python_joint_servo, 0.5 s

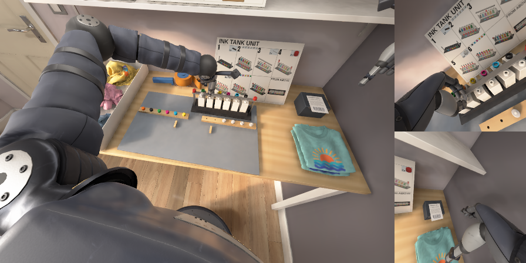R joints 97 34 -80 71 -122 88 -119, 701 -260 342, 0 0 -100, 89 -46 0, 96, tips 15 -12 123, 21 106 124, 4 106 125, -13 107 122, -28 104 102. L joints 99 40 -118 95 55 -59 87, 630 225 137, 0 0 -100, -96 -28 0, 10, tips 14 -34 124, 24 -60 126, 6 -57 125, -10 -42 56, -22 -41 51. Torso joints 717. Base. Head 27 56. Camera 114 32 617, 50 25 -83, 46 -89 0
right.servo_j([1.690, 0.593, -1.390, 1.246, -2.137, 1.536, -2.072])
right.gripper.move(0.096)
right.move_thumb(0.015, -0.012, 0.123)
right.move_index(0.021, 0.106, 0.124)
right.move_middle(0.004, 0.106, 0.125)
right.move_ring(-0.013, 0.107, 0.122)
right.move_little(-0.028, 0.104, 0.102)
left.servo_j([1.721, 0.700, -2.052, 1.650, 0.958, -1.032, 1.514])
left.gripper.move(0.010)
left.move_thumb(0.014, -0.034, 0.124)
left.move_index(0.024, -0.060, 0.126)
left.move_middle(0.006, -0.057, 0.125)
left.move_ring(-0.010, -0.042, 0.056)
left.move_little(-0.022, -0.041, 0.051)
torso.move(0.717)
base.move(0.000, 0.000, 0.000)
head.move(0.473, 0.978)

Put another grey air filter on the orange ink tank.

left.servo_j([1.703, 0.694, -2.053, 1.639, 0.943, -1.023, 1.522])
left.gripper.move(0.000)
left.move_thumb(0.015, -0.045, 0.120)
left.move_index(0.023, -0.053, 0.123)
left.move_middle(0.006, -0.053, 0.123)
left.move_little(-0.021, -0.041, 0.051)
